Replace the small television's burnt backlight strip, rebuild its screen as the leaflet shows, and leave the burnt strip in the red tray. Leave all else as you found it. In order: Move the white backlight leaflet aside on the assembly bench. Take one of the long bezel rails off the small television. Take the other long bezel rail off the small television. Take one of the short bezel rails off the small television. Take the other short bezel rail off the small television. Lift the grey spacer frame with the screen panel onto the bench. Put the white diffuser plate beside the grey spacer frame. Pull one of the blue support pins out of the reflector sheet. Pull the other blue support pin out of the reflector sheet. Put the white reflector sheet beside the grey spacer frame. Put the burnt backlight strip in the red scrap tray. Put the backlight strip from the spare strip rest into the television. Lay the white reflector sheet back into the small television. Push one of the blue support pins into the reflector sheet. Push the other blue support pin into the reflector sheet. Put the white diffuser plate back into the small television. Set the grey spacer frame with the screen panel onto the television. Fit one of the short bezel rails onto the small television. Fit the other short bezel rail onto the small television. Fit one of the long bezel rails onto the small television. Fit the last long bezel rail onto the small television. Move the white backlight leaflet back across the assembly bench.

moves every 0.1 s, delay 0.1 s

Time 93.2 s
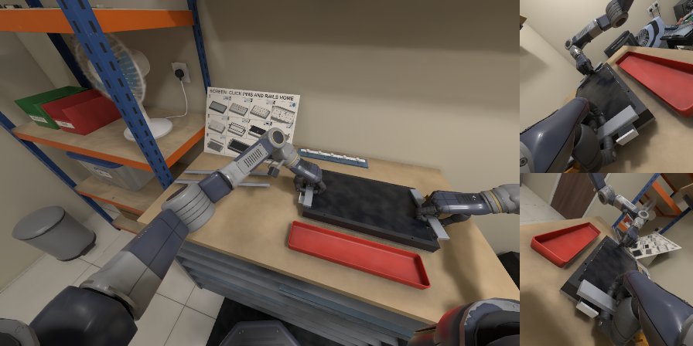C543 R625618323484598508407482531004t517534606i519560606m507545563r490542557l479541551e620585250 L542618351518598497407518533010t517471606i519436608m507457564r490459557l478459552e456583310

R497499499496500487500t501501499m500500501r500501500l500501500e504489496 L500498497505500512500i501517491m500499499l500499499e513480504
R497499499496500487500t501500499i500501501m500499503r500500502l500500501 L500498496505501513500t500487494i499516491r500499499
R497499499497500489500l501499502 L499498495504501511500r500499499
R498499499498500492500t500501499i500500501 L499499496503501508500i499515491
R499500499t500503498i500499500 Lt502488493i503515492r500499499
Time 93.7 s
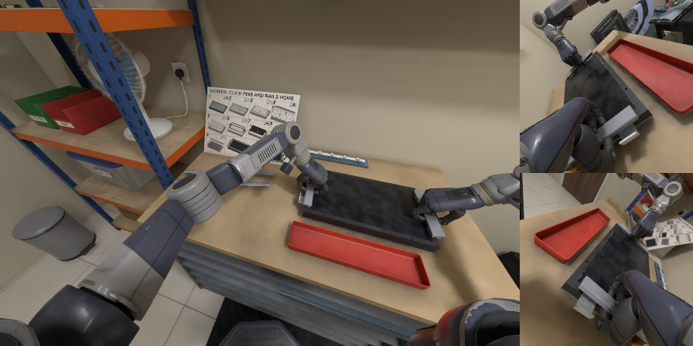C543 R625617323506600502405505532005t519533606i518561607m507544565r490542558l479541553e621581248 L542617351497600505406496533011t517472607i517436608m507455563r490458556l478458551e461575311

Ri500497499m500501499r500501499l500501499
R499501499500500500500m500501498r500501498 Lt501488494i501514493
Rt500505499i500496499
Rl500500499
R499501499500500499500m500500499
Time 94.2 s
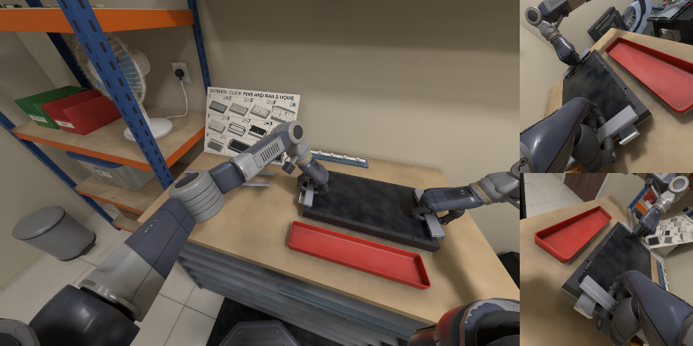C543 R625617323507600501405507532004t518534605i518561607m507545564r490543557l478541552e621580248 L542617351495600505406494534011t517472607i518437608m507455563r490457556l478458551e463574311

R499501499499500498500
R499500499499500496500t500504499 Lt502487493
R499500499499500496500t500503499i500497500
R499501499499500496500
R499501499499500497500
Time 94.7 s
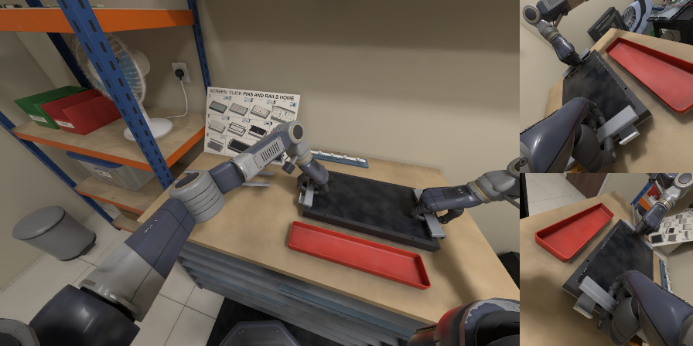C543 R625617323512599499406512532004t518534606i518561607m507545563r490543556l478541551e622579248 L542617351495600505406494534011t517472607i518437608m507455563r490457556l478458551e463574311

Rt500502499i500498500m500500501l501500501
Rm500499502r500500501
Rt500501499i500499500m500499503r500499502l501499502
Rm500499503r500499503l500499502
Rm500500503l500499502
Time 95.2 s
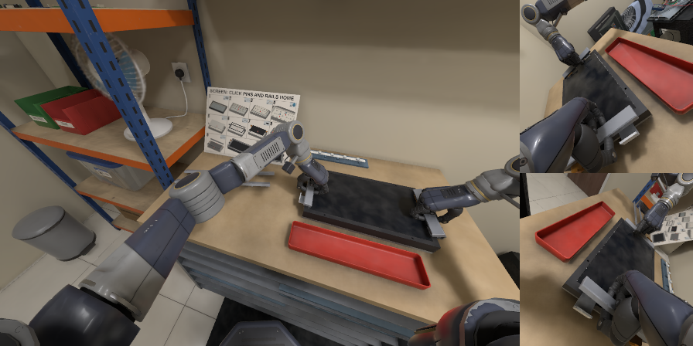C543 R625617323514599499406514531004t518533606i518561607m507544565r490542558l479541553e622579248 L542617351495600505406494534011t517472607i518437608m507455563r490457556l478458551e463574311

R499501498500500499500r500499502l500500502
R499501499499500497500m500500502
R499501499499500496500m500500501
R499501499499500496500t500502499
R499501498499500497500i500498500m500500499r500501499
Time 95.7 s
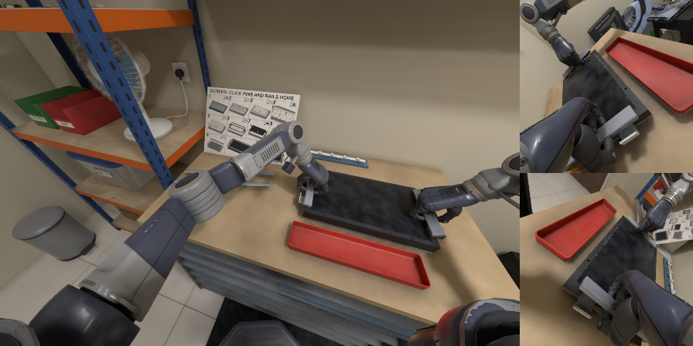C543 R625617323518598498407518531004t518533606i518561607m507544568r490541560l478540555e622578248 L542617351495600505406494534011t517472607i518437608m507455563r490457556l478458551e463574311

R499501499499500497500t500503499l501500499
hold
Rm500500499
hold
hold
R500501498501500503500t501502500 L499499499500499498500t502488494
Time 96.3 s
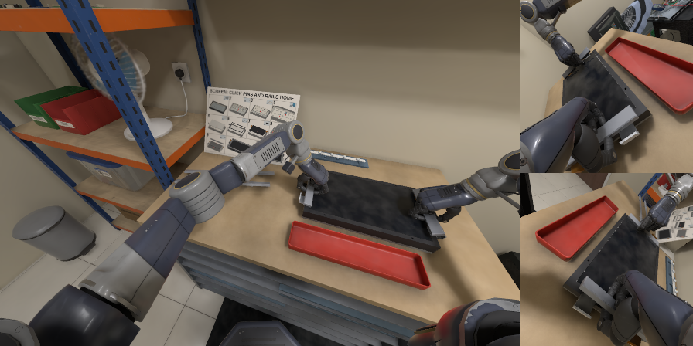C543 R625617323521598497407521531004t517533606i518561607m507544567r490542560l479540554e622578248 L542617351495600505406494534011t517472607i518437608m507455563r490457556l478458551e463574311

R500501498502500508500m500500501 L499499499499499495500t501489494i502512494
R501500498504500513500 L498498499497500492500t501490495
R500499499506500516500i500499500r500500501l500500501 L498498499496500489500t500491495
R500499499506500517500t500501499m500500501e498505503 L497499500496500488500i502511495
R500499499506500517500m500500502 L497499499496500488500t500492496
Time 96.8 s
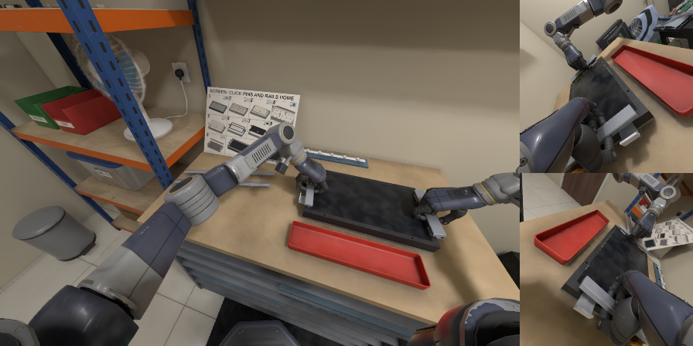C543 R625617323500600503405498532004t518533606i518561608m507544568r490542560l479540554e621581248 L542616351509600501406508533011t518472607i518437608m507455563r490457556l478458551e459577311

R501497498505500515500r500499502l500499501 L498497499497500489500
R500496498505500512500m500500502 L499495499497500491500
R500494499503500507500t500501500l500499502 L498494499498500495500
R499493499 L499494498i502510495
L499496498
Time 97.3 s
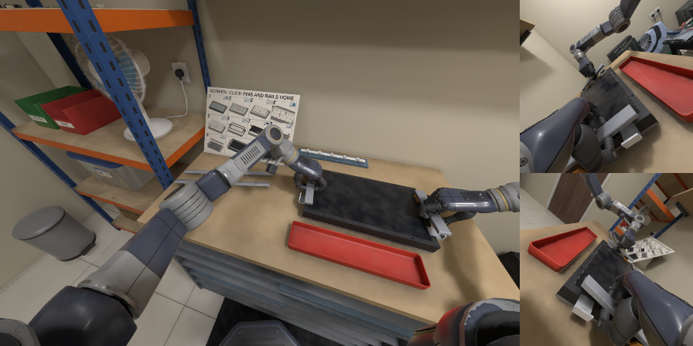C543 R625614323478597511408476531005t518533606i518561608m507544570r490541562l478539556e620584250 L542614351524597495409524533011t518472607i518437608m507455563r490457556l478458551e455583310

hold
hold
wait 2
Rt500504498i501496498
Rt500507497i501494497m500500498r500501498l501501498
Rt500508496i501493496m500500497r500500497
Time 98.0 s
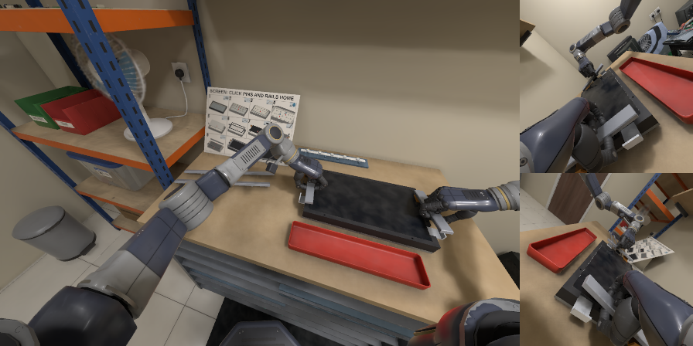C543 R624614323478597511408476531004t518533606i518561608m507544570r490541562l478539557e620583250 L542613351524597495409524533011t518472607i518436608m507455563r490457556l478458551e455582311

Rl501501498
Rt501507497m500500497r499500497l500501498
Rm500500497l500500498
R499500499501500500500m500500497r500501497l500500498
R499499499504500499500m500501498r500501498l500501498
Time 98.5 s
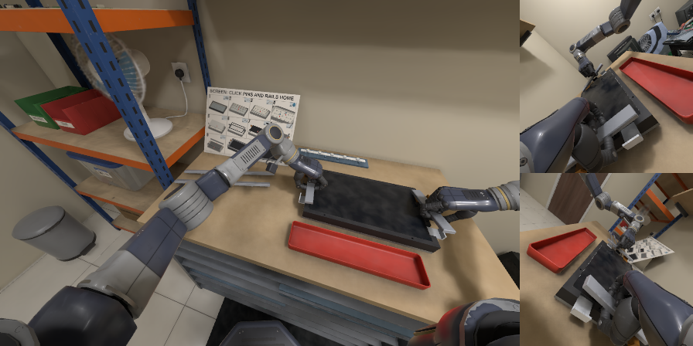C543 R624614323478597511408476531002t518534606i518560607m507544565r490541558l478540553e620583250 L542613351524597495409524533011t518472607i518436608m507455563r490457556l478458551e455582311

R499499498507500497500
R499499498510500496500 L499500499
R499499498511500496500m500501499r500501499l500500499
R499499498509500497500
R499499499505500499500
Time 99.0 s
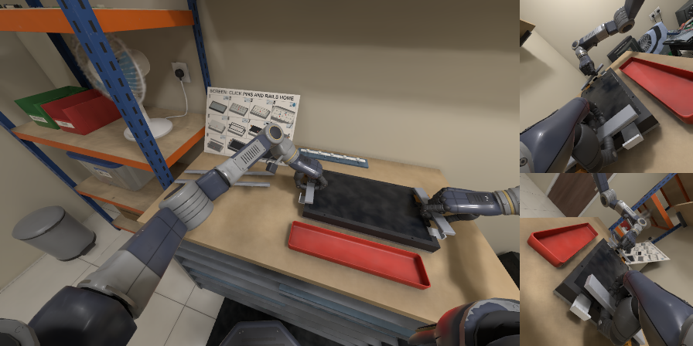C543 R625613323484595526407477527003t518534606i518560607m507545563r490542556l478542551e620587245 L542613351524597495409524533011t518472607i518436608m507455563r490457556l478458551e455582311

hold
hold
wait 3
R500498499 L498498499
R502495499500500499500 L496496499
R508492499500501498500 L489493499501500501500
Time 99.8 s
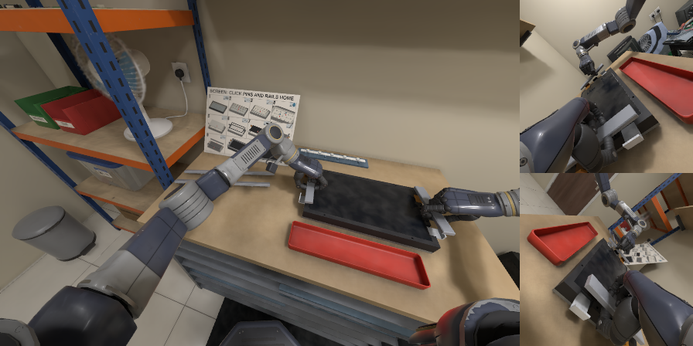C543 R625612323484595528407476527003t518534606i518560607m507546563r490543556l478541551e619588244 L542613351524597495409524533011t518472607i518436608m507455563r490457556l478458551e455582311

R515491498500502498500e505485503 L481491500501500503500
R523493498500504497500 L473493501502500506500e483491504
R529496498500506495500 L468496502503501509500
R530502497499507493500 L466501503503501511500
R529508497498508492500 L467506504504501513500
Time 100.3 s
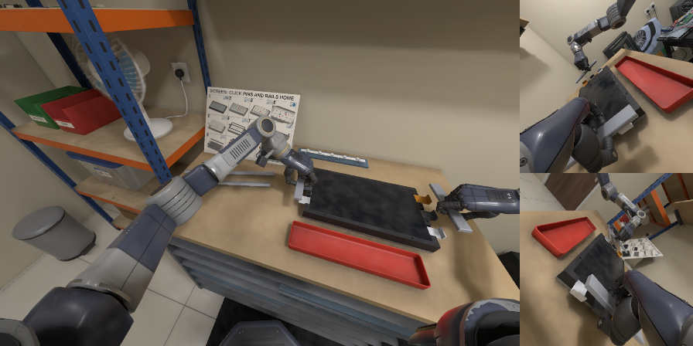C543 R636609323491595528407481532003t518534606i518560607m507546563r490543556l478541551e621581245 L531609352515599499407515534011t518472607i518436608m507455563r490457556l478458551e447579312

R526513497498510491500 L469510505504501515500t499493496
R523516496498510491500 L472513506505500516500
R520519496498509492500 L476517505505500515500
R515521497498508493500 L481520504504501512500
R509523497499506495500e500505496 L488523503502501508500
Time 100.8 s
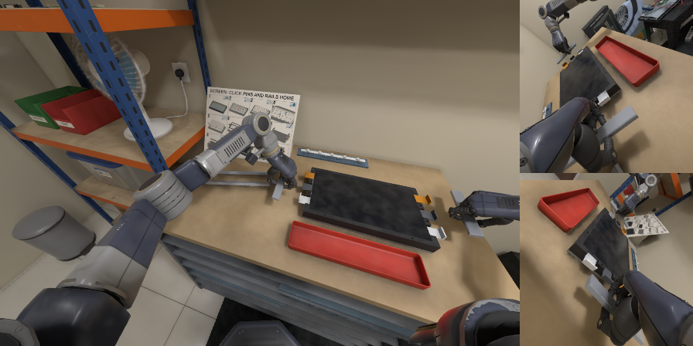C543 R650616321509596525412496548003t518534606i518560607m507546563r490543556l478541551e621581244 L514615356489599507407487535011t517472607i518436608m507455563r490457556l478458551e443576313

R504524498 L494525501501501504500
R500521499500501499500 L497522499e501505499
R499516499 L499516499501500500500
R499509499 L499509499
R499505499 L499505498
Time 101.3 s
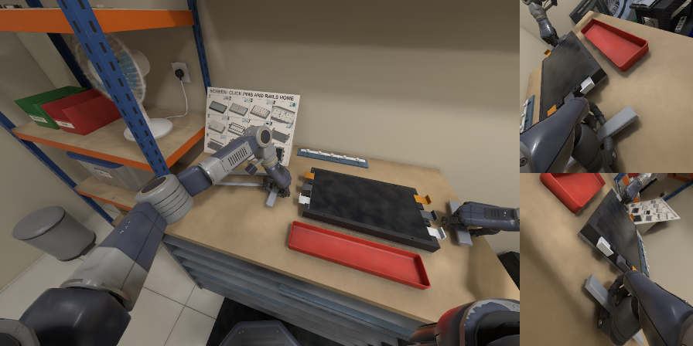C543 R653628321515596522415501553003t518534606i518560607m507546563r490543556l478541551e620585242 L511626357481598509409479535011t517472607i518436608m507455563r490457556l478458551e443579312

R499502499
hold
L500501499
hold
hold
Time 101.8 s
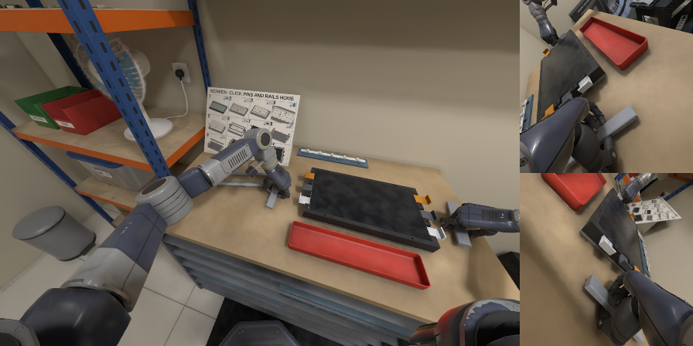C543 R654628321515596523415501553003t518534606i518560606m507546563r490543556l478541551e620585242 L511628357481598509409479535011t517472607i518436608m507455563r490457556l478458551e443580312

hold
R499500499
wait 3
Rt500504498i500496499 Lt500496498i501507497
R499501499t500501500i500499500 Lt500499500i500501500
R499502498t500499500i500501500 Lt500501500i500499500
Rt500498500i500503500 Lt500503500i500498500
Rt500496500i499504500 Lt500505501i500497500
